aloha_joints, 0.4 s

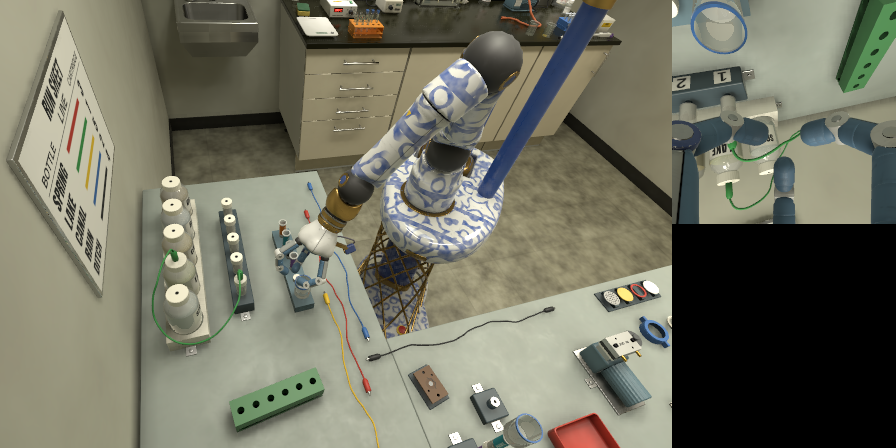R joints -13 24 -41 133 -55 -16 27, 497 -196 983, 54 -25 -80, 84 26 49, 29, tips 0 -22 133, 20 12 132, -19 11 132. Torso joints 587. Base. Camera 920 17 1706, -64 -20 -74, -43 89 13
[-0.219, 0.426, -0.716, 2.319, -0.954, -0.287, 0.465, 0.21, 0.000, -0.022, 0.133, 0.020, 0.012, 0.132, -0.019, 0.011, 0.132, 0.587, 0.000, 0.000, 0.000]

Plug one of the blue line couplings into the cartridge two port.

[-0.235, 0.373, -0.589, 2.310, -1.821, -0.173, 0.805, 0.21, 0.000, -0.022, 0.133, 0.020, 0.012, 0.132, -0.019, 0.011, 0.132, 0.587, 0.000, 0.000, 0.000]
